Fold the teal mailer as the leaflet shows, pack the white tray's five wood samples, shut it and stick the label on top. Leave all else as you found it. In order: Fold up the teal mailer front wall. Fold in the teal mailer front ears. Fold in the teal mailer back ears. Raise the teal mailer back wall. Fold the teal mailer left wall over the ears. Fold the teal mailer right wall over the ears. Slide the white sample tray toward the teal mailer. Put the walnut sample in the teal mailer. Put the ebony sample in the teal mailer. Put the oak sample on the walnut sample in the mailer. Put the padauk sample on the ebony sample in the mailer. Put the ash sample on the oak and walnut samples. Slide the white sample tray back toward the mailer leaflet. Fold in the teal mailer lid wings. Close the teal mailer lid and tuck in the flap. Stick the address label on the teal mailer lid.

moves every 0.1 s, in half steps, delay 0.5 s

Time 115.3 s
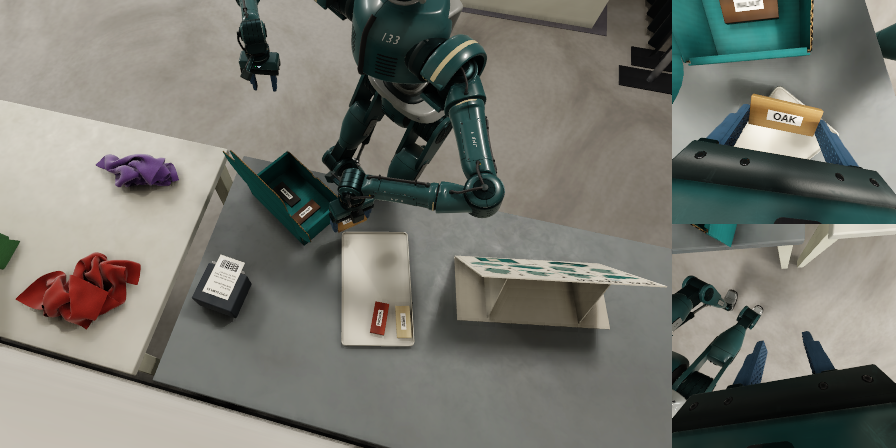C566 R446781491500600500400500509050e436743563 L506796385500600500588500548089e579729366

L457588525501486503500
L485596509
L498578499
L502556497
L501528498
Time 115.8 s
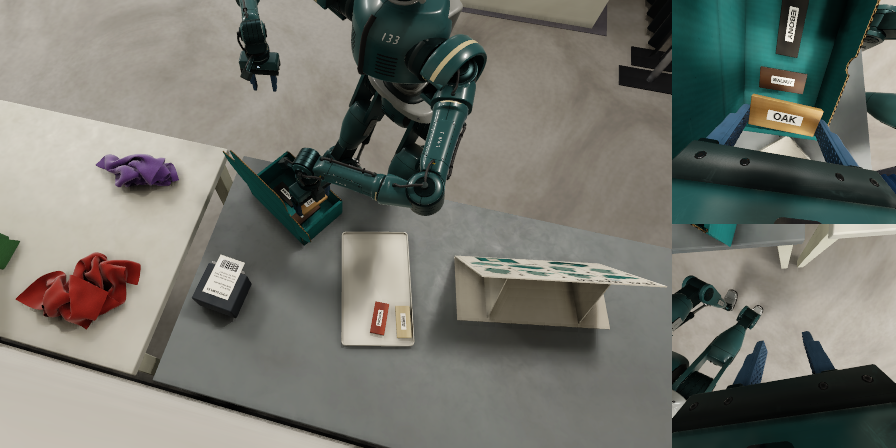C566 R446781491500600500400500509050e436743563 L480803400501600500574500568089e549735372

hold
hold
L503500499500500500514
L501500498500500500512
hold
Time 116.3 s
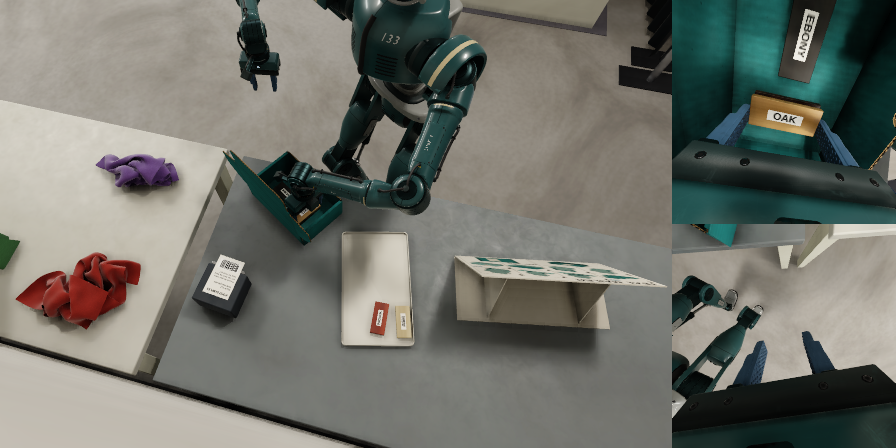C566 R446781491500600500400500509050e436743563 L478821402500600500573500569089e547744376

hold
L500494500
L502462501
L503424499
L517398487e522446476
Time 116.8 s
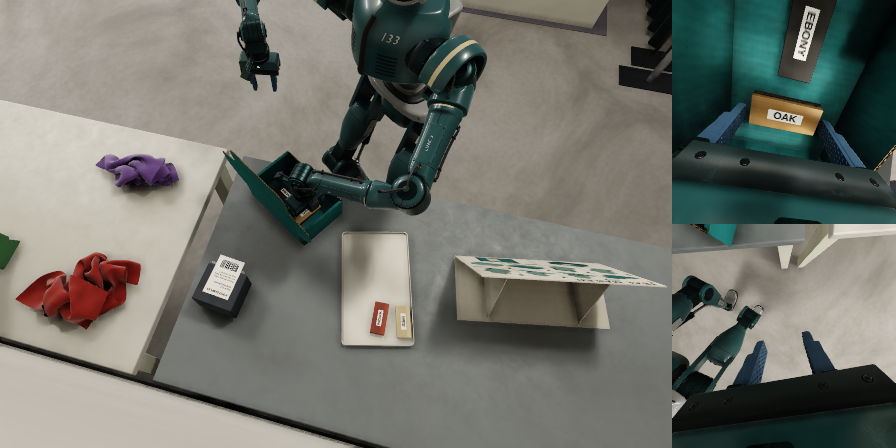C566 R446781491500600500400500509050e436743563 L478821401500600500573500569101e547744375

L538396469500498500507
L567426445501490498500
L592462423501480498500
L603488415500476500500
L605498412500476500500
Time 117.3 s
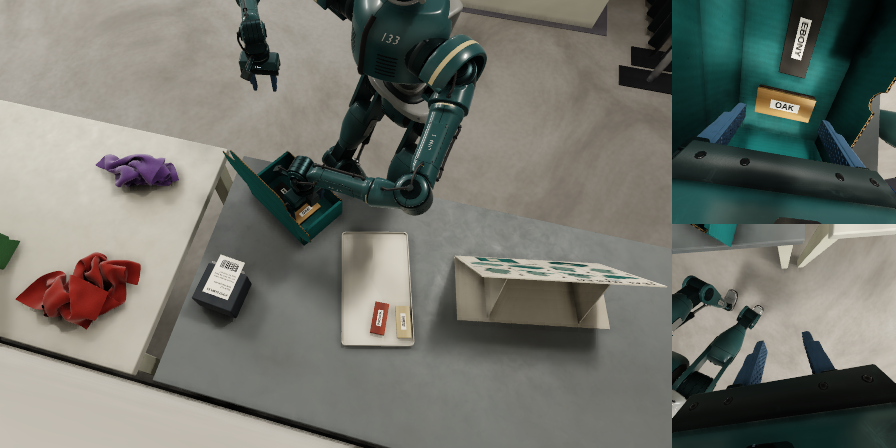C566 R446781491500600500400500509050e436743563 L480806400499600500573500569101e549737372

L600502409501478498500e609482501
L594502403501476498500e598480508
L580504392500476500500e575484511
L563508382500476500500
L548510372498476499500
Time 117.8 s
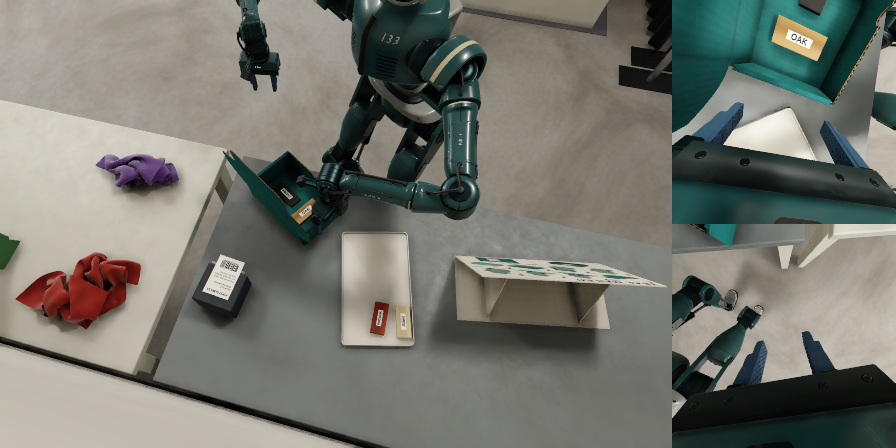C566 R446781491500600500400500509050e436743563 L504795380499600500560501580108e578730366

L535514369498476499500
L529526372500476500500
L527540376498478499500
L523548397497482501500
L517546419497486501500
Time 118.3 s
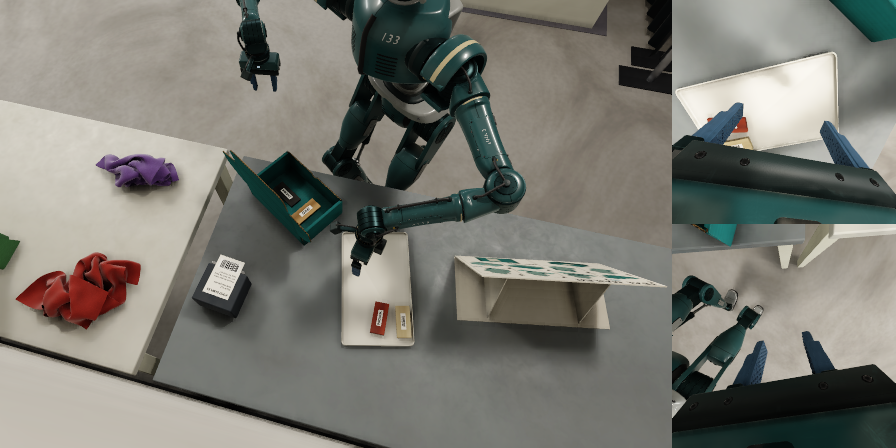C566 R446781491500600500400500509050e436743563 L524797349500600500540500592108e596727368

L507528458497492501500
L499510486
L497502498498500499500
hold
hold
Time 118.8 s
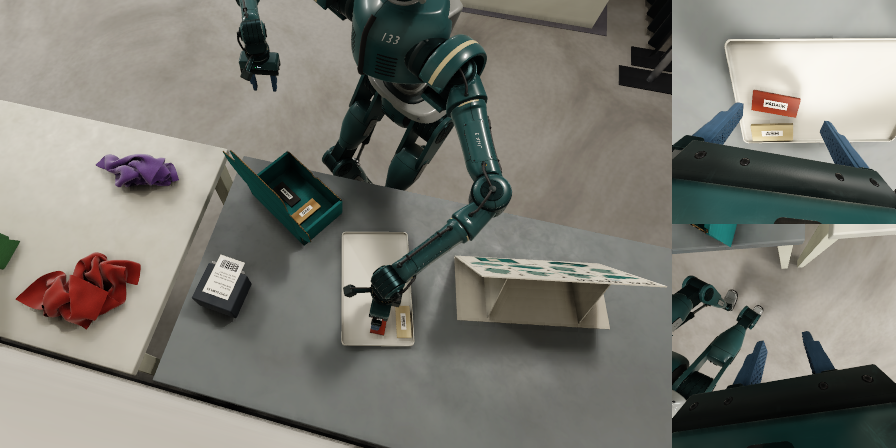C566 R446781491500600500400500509050e436743563 L531807320500600501522499597108e587732367

L499500502
hold
L502504501
L504512505e503496499
L507520507
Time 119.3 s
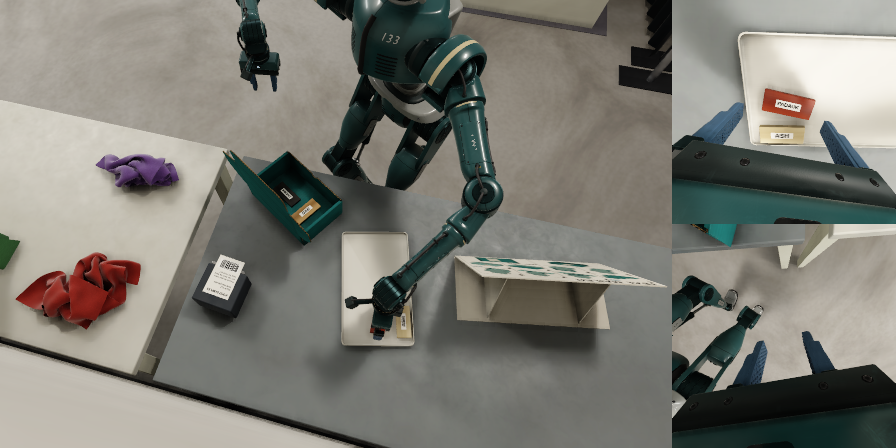C566 R446781491500600500400500509050e436743563 L531809318500600500521500598108e585733367

L507520507
L509526505
L503534502
L500538500
L500538500
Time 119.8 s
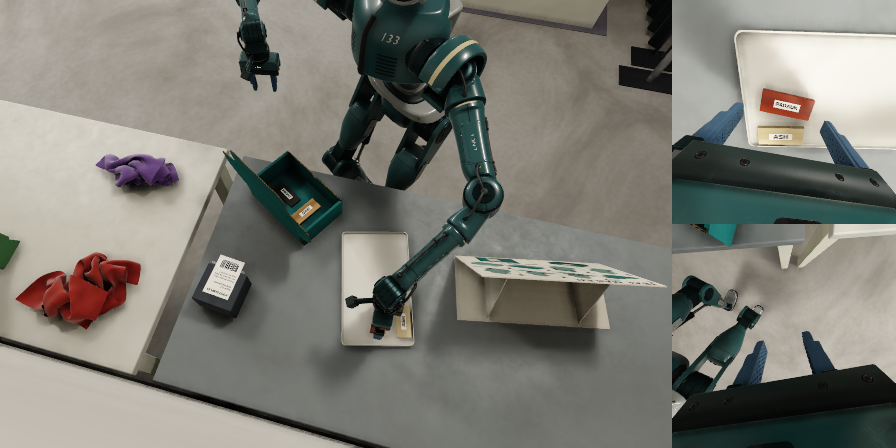C566 R446781491500600500400500509050e436743563 L532811319500600500521500598108e586733367

L500530500
L500522500
L498512499
hold
hold
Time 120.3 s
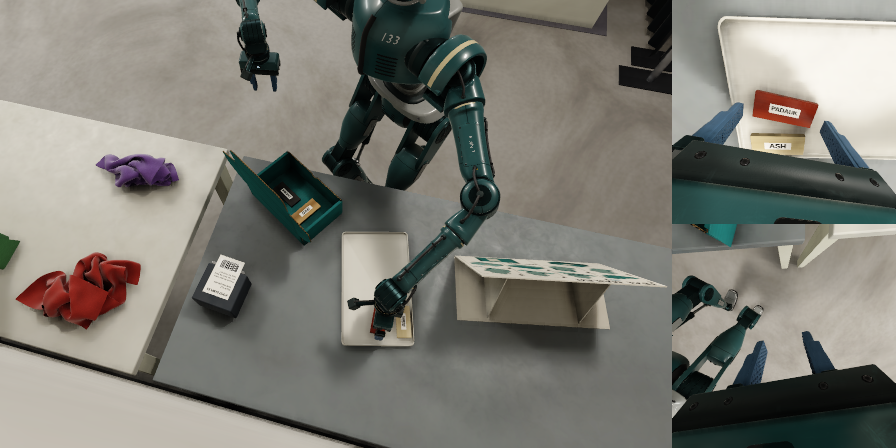C566 R446781491500600500400500509050e436743563 L533820320500600500521500598108e584736368

L500498500500498500470
hold
hold
hold
hold
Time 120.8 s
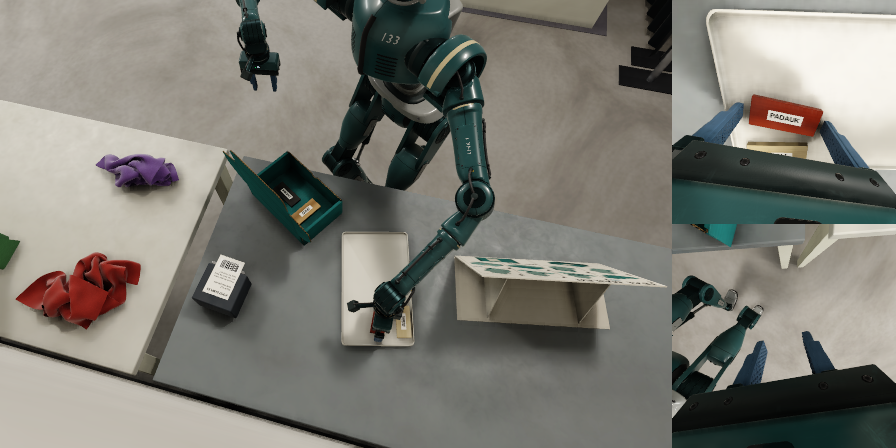C566 R446781491500600500400500509050e436743563 L533823320500600500522500598108e583738368

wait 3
L500464507
L497424517500502500500
L491396534500508500500
L484392556502514501500e547450500
L477416584503518499500
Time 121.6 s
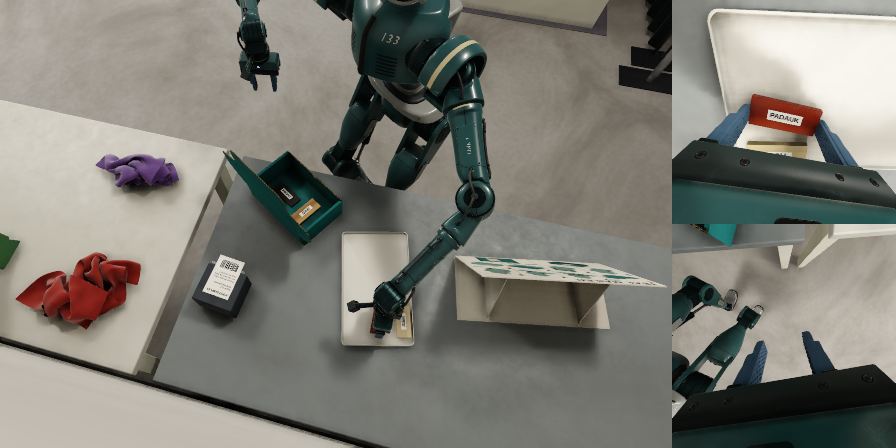C566 R446781491500600500400500509050e436743563 L533823320500600500521500598089e583738368

L470448611501520498500
L466474625501520498500
L462492631503520499500
L454502629503520499500
L441502623503520499500
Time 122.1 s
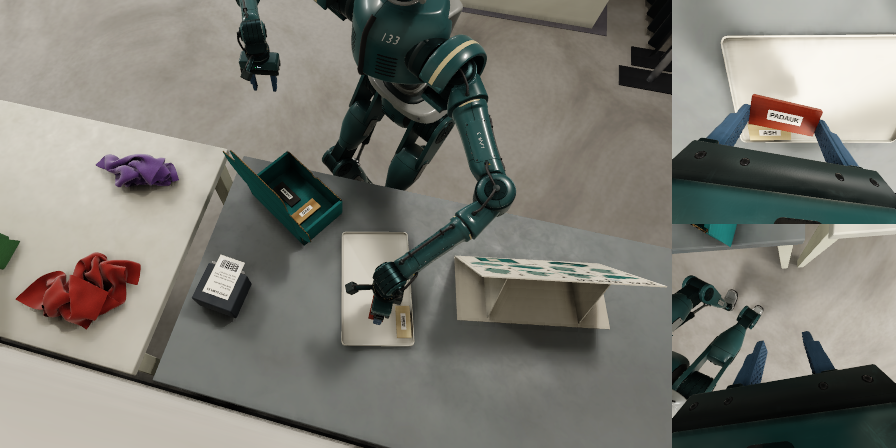C566 R446781491500600500400500509050e436743563 L530800329499600499528501596089e594727368

L426502614503520499500e428506487
L413502604501520498500
L405500594500520500500
L400500591502522501500
L401500589502520501500
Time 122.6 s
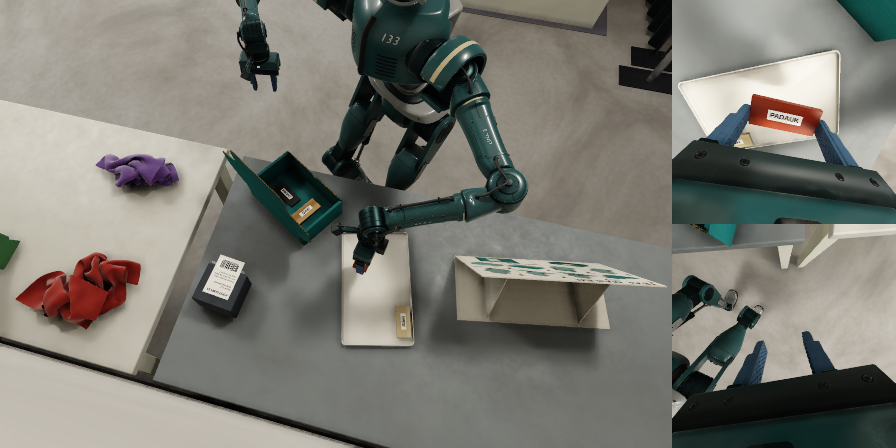C566 R446781491500600500400500509050e436743563 L519795362500600499545501589089e592728367

L398500590500520500500
L399500588500520500500e380506535
L402504588499518502500e386506545
L405524583499512502500e394516555
L418550572e410528560
